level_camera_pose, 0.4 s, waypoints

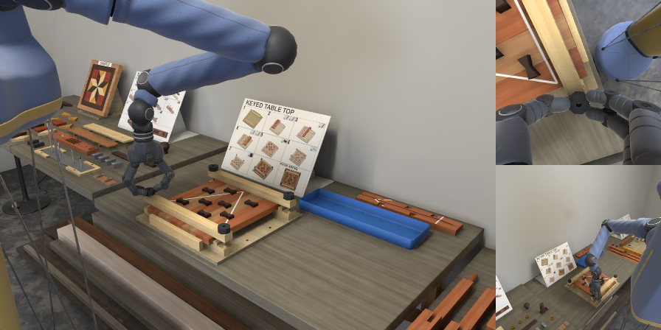R -328 635 1364, 0 100 -1, -94 0 -33, 24, tips 0 -24 157, 15 21 160, -15 23 160. Base. Camera 724, -1 37 93, 100 2 0
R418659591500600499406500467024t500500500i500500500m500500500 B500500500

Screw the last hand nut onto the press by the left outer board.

R418659591500600500408500539009t500515493i500485493m500483492
